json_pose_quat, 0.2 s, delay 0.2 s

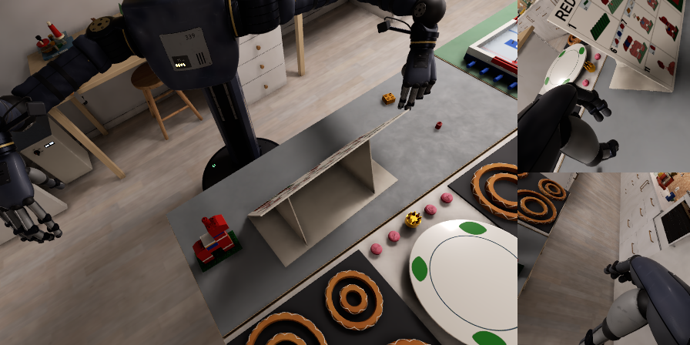R 610 -226 335, 0 0 -100, 97 25 0, 96, tips 15 -12 123, 21 106 124, 4 106 125, -13 107 122, -28 104 102. L 272 602 145, 0 -1 -100, -97 26 -1, 35, tips 15 -22 124, 24 -72 125, 7 -72 126, -10 -40 66, -21 -39 60. Base. Camera 893 267 796, -55 -12 -83, 4 98 -17
{"right": {"position": [0.610, -0.226, 0.335], "rotation": [0.000, 0.611, 0.792, -0.001], "gripper": 0.096, "thumb": [0.015, -0.012, 0.123], "index": [0.021, 0.106, 0.124], "middle": [0.004, 0.106, 0.125], "ring": [-0.013, 0.107, 0.122], "little": [-0.028, 0.104, 0.102]}, "left": {"position": [0.272, 0.602, 0.145], "rotation": [0.002, 0.608, -0.794, 0.005], "gripper": 0.035, "thumb": [0.015, -0.022, 0.124], "index": [0.024, -0.072, 0.125], "middle": [0.007, -0.072, 0.126], "ring": [-0.010, -0.040, 0.066], "little": [-0.021, -0.039, 0.060]}, "base": [0.000, 0.000, 0.000]}

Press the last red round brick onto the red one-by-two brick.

{"right": {"position": [0.610, -0.226, 0.334]}, "left": {"position": [0.276, 0.686, 0.093], "rotation": [0.000, 0.659, -0.752, 0.000], "index": [0.024, -0.071, 0.125], "little": [-0.021, -0.039, 0.059]}}
